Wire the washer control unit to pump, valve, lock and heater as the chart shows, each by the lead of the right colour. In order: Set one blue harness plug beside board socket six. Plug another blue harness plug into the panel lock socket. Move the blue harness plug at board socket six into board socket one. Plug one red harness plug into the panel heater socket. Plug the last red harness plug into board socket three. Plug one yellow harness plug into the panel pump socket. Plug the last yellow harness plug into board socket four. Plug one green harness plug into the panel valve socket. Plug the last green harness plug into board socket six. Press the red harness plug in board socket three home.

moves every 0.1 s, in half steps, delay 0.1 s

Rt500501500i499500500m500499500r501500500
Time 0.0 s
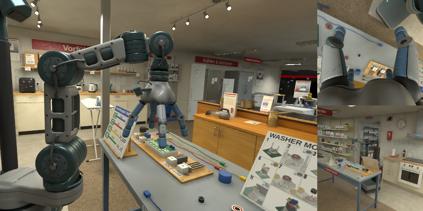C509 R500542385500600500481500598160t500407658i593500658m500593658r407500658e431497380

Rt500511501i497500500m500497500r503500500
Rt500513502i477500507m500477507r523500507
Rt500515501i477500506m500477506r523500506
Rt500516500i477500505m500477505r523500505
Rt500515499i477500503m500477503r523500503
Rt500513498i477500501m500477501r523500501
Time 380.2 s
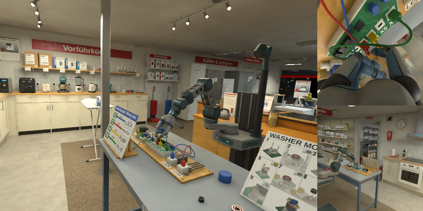C509 R504593530447578469432438461000t500521629i518500657m500481596r482500657e587507591

hold
hold
R500500500
hold
hold
Ri491500500r509500500
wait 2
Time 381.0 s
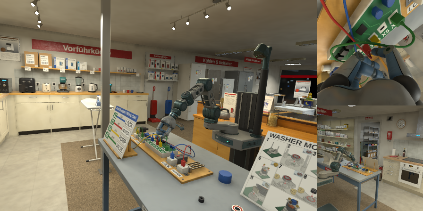C509 R504595531447579469432438460000t500521629i515500658m500481596r485500657e586507591

hold
hold
hold
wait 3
R500508500
R502514499
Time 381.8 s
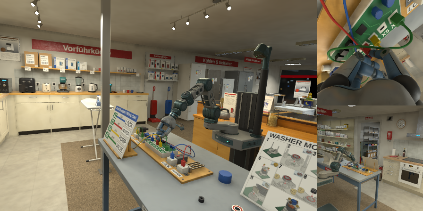C509 R504595531447579469432438461000t500521629i510500658m500481596r489500658e586507591

R502518499
R502520499
R503522501i498500499r503500499
R503526501i497500499r504500499
R501528502r505500499
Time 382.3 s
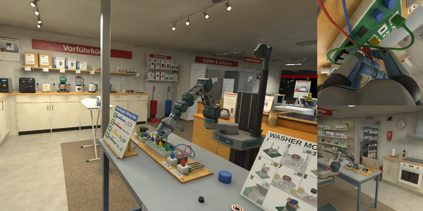C509 R504596530446577468433437461000t500521629i510500657m500481596r490500658e586508590

R501526502i496500499
R500518500r506500499
R500508500
R500500500
R499492498i498500499r500500499
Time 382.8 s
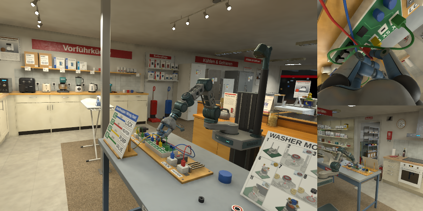C509 R504596531446578469432438461000t500521629i511500658m500481596r491500659e586507591

R499492498i497500498r499500498
Ri495500497r496500499
Ri495500496r499500498
Ri498500498r502500499
Ri500500501r503500500
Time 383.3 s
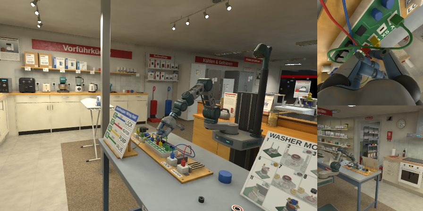C509 R504595530447579469432438460000t500521629i508500656m500481596r487500657e587507591

Ri507500501r495500500
Ri509500501r494500500
hold
R500500500
hold
hold
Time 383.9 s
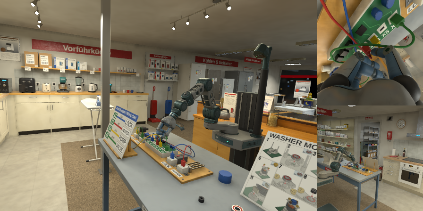C509 R504595530447579469432438460000t500521629i518500658m500481596r482500658e587507591

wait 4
R497492499
R495482496
R490474494
R485472495
R474472492502494499500
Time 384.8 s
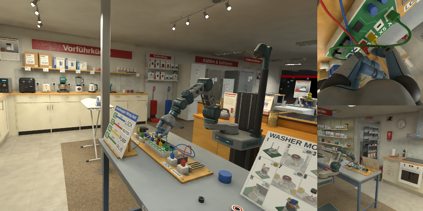C509 R502590529447579469432438460000t500521629i518500658m500481596r482500658e587507591

R465474488504484495500
R454484485507468492500
R450494485510458490500
R452502489512452489500
R459504489510452490500
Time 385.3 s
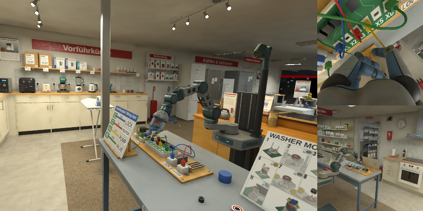C509 R492587526463585462442447438000t500521629i518500658m500481596r482500658e574515590

R465504492507462492500
R473502493504474495500
R485500495503486498500
hold
hold
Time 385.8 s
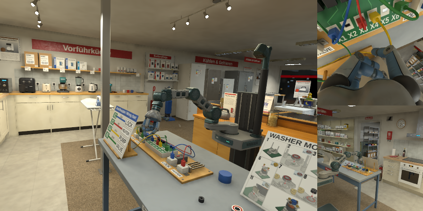C509 R487588524475588460454453425000t500521629i518500658m500481596r482500658e563526587

hold
R498500501
R500492500
R503474501
R509456504
R517442509498502501500
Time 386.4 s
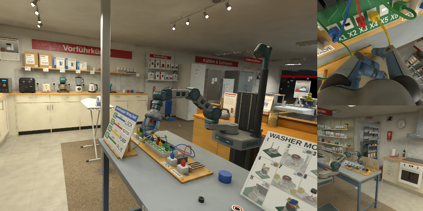C509 R487584524475588460454452425000t500521629i518500658m500481596r482500658e564524588

R533436518497506499500
R555436528497510499500
R579444540498512501500
R595456549498514501500
R604472556498516501500
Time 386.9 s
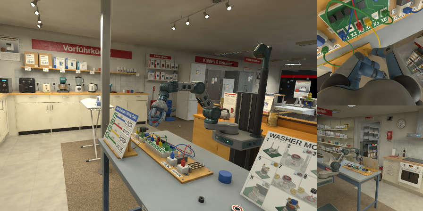C509 R500569531471587460449450430000t500521629i518500658m500481596r482500658e582507598

R607488558500518500500
R606502556500518500500e600464569
R604514553500516500500e592476567
R594520550499516498500
R581522541499514498500
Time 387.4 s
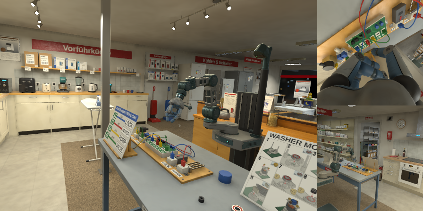C509 R527568545463585463440448439000t500521629i518500658m500481596r482500658e608498615

R567520533500510500500
R553516527500506500500
R535510517
R516506507
hold
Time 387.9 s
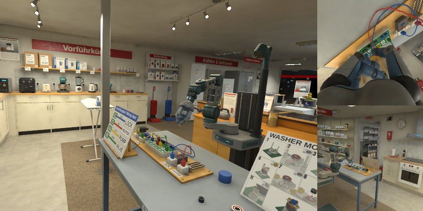C509 R541572552460585464437447444000t500521629i518500658m500481596r482500658e618498623

hold
R500500500
hold
hold
hold
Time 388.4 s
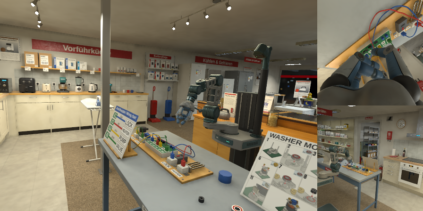C509 R541572552461585465436447444000t500521629i518500658m500481596r482500658e617498623

hold
hold
hold
hold
hold
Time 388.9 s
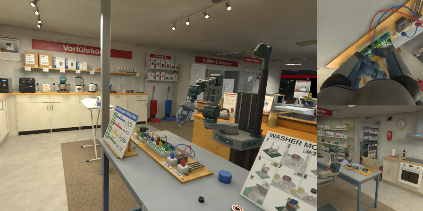C509 R541572552461585465436447444000t500521629i518500658m500481596r482500658e617498623

done
